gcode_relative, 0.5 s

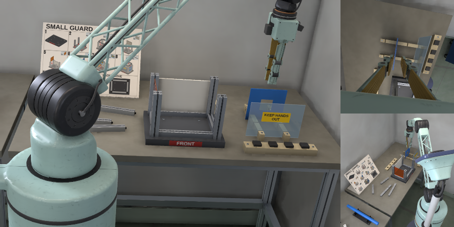R 634 -739 205, -1 2 -100, -100 -1 1, 30. Base. Camera -1125 -116 888, 89 -12 -44, -9 -99 9

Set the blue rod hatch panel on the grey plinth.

G91 G1 X1.3 Y-4.5 Z-10.5 A0.2 B0.1 C-0.7 S30.0
